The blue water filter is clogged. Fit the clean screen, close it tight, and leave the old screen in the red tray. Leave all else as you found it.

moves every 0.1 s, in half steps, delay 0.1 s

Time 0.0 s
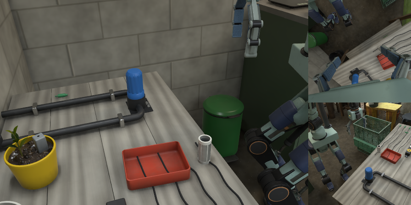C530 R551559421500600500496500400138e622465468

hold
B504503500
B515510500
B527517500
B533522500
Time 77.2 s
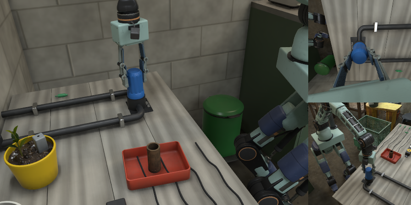C530 R478594454500600500405500468051e560491459

R502500499502612499500
R502500499502610499500
R502500499502610499500
R502500499500608497500
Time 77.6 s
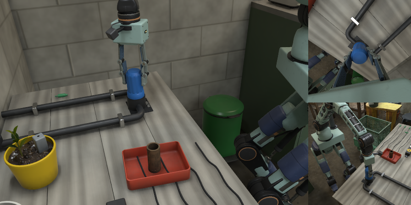C530 R478594454499600500412499548051e561492453

R500500500500590497500
R500500500500570497500
R500500500499554498500
R500500500500548500500
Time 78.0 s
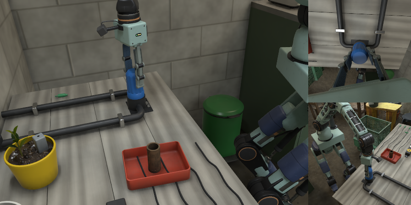C530 R478594454500600500452500587051e561493449

R500500500500540500500
R500500500500530500500
R500500500500520500500
R500500500500512500500
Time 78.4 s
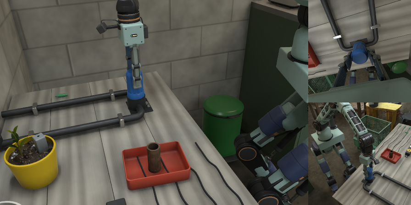C530 R478594454500600500472500596051e561493447

R500500500500510500500
R500500500500508500500
R500500500500508500500
R500500500500508500500
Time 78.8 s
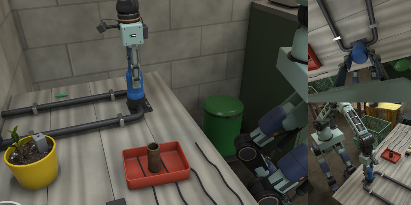C530 R478594454500600500477500597051e561493447

R500500500500508500500
R500500500500508500500
hold
R500500500500506500500
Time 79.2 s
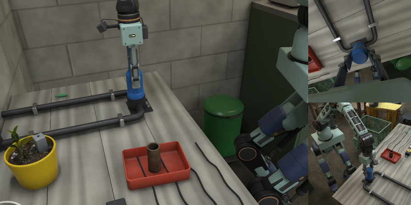C530 R478594454500600500480500598051e561494447

R500500500500508500500
R500500500500508500500
R500500500500508500500
R500500500500498500500
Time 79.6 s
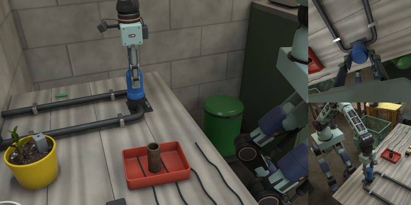C530 R478594454500600500483500599051e561494446

hold
hold
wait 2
R500500500500498500534
hold
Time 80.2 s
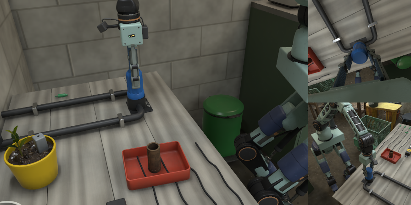C530 R478594454500600500483500598052e561494446

hold
hold
hold
hold
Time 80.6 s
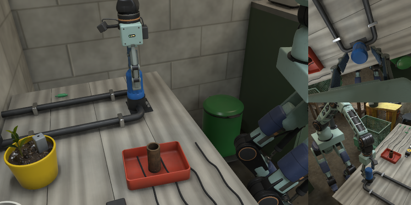C530 R478594454500600500482500598085e561494446

R500488500
R500468500
R500444500
R500422500
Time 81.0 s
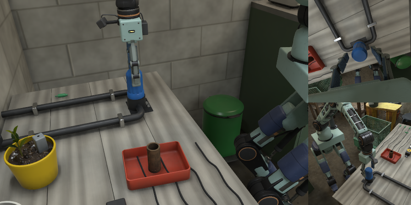C530 R478588454500600500482500598085e562492447

R507416502
R521428506
R537448511
R552470517
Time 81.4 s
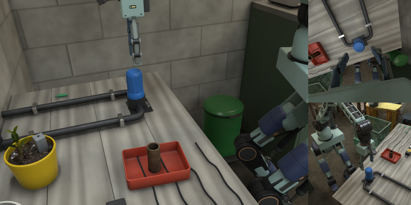C530 R482573456499600500482500598085e569485449

R557484516
R549490512
R537494511
R526496510
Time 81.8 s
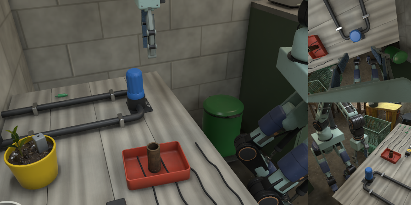C530 R492570458499600500482500598085e577479450

R517498505
R507498502
hold
hold
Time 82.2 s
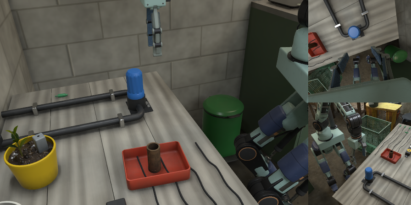C530 R495569459499600500482500598085e580476451

hold
hold
hold
hold
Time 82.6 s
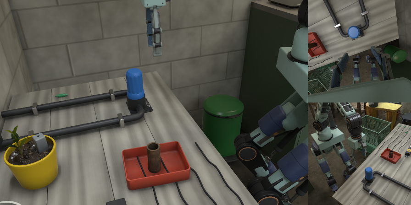C530 R495569459500600500482500598085e580476451

hold
hold
hold
hold
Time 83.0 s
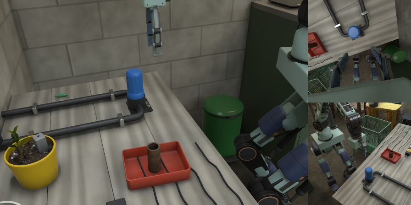C530 R495569459500600500482500598085e580476451

done
